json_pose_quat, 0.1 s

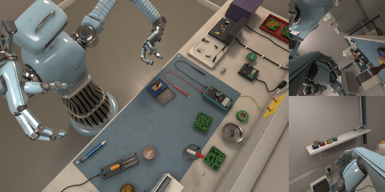R 460 -140 527, 48 57 -66, 73 -68 -5, 108, tips 16 23 126, 25 155 127, 7 155 127, -11 156 122, -28 156 103. L 403 359 180, 96 -25 -10, 24 97 -7, 46, tips 16 -58 127, 25 -121 127, 7 -120 128, -9 -63 71, -21 -61 63. Camera 732 -122 968, -27 32 -91, 76 65 0
{"right": {"position": [0.460, -0.140, 0.527], "rotation": [0.185, -0.839, -0.356, -0.367], "gripper": 0.108, "thumb": [0.016, 0.023, 0.126], "index": [0.025, 0.155, 0.127], "middle": [0.007, 0.155, 0.127], "ring": [-0.011, 0.156, 0.122], "little": [-0.028, 0.156, 0.103]}, "left": {"position": [0.403, 0.359, 0.180], "rotation": [0.663, 0.067, 0.737, -0.108], "gripper": 0.046, "thumb": [0.016, -0.058, 0.127], "index": [0.025, -0.121, 0.127], "middle": [0.007, -0.120, 0.128], "ring": [-0.009, -0.063, 0.071], "little": [-0.021, -0.061, 0.063]}}

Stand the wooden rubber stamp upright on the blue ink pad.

{"done": true}
